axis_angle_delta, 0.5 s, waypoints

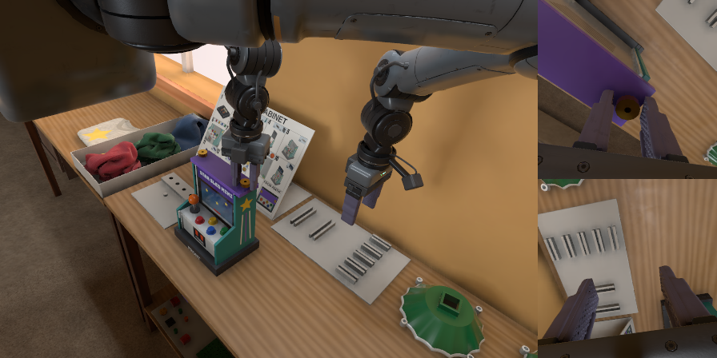R 404 -309 261, 0 0 -100, -100 0 0, 68. L 293 -72 251, 0 0 -100, 48 -88 0, 31. Base. Camera -122 -534 728, 58 55 -60, 71 -70 6

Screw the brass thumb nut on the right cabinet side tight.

right position: 0.0 0.0 0.0; rotation: 1.00 -0.05 -0.02 0.1
left position: 0.0 0.0 0.0; rotation: 0.00 0.00 1.00 65.0
base: 0.0 0.0 0.0
